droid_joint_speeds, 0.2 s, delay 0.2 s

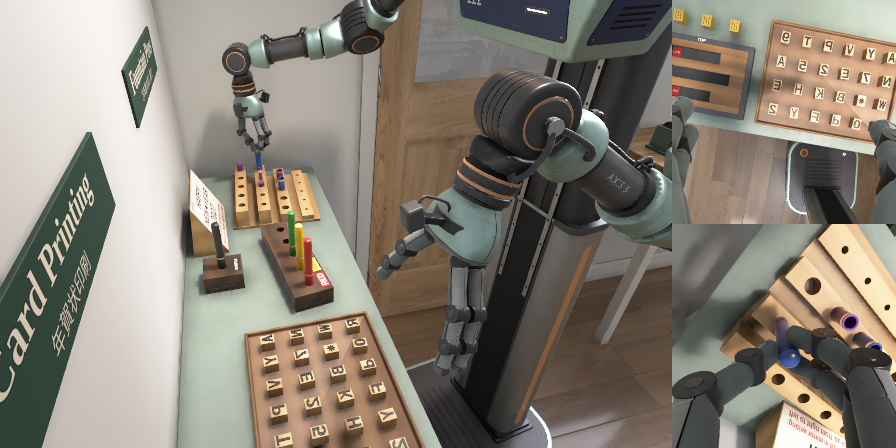R joints 9 45 64 47 -86 -146, 400 -569 120, -8 6 -99, -60 79 10, 3, tips 0 -11 145, 12 9 146, -12 9 146. L joints -11 14 136 13 -103 101, 401 266 268, 37 0 -93, 0 -100 0, 126, tips 0 75 145, 12 -74 147, -12 -74 147. Torso joints 915. Base. Camera 617 558 625, -31 -77 -56, -93 38 0

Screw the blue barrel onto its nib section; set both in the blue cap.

[-0.19, 0.14, 0.09, 0.35, 0.19, 2.01, 1.00, 0.000, 0.000, 0.000, 0.000, 0.000, 0.000, 0.000, 0.000, 0.000, -0.01, 0.00, 0.01, 0.00, 0.00, 0.00, 0.00, 0.000, 0.000, 0.000, 0.000, 0.000, 0.000, 0.000, 0.000, 0.000, 0.000, 0.000, 0.000, 0.00]
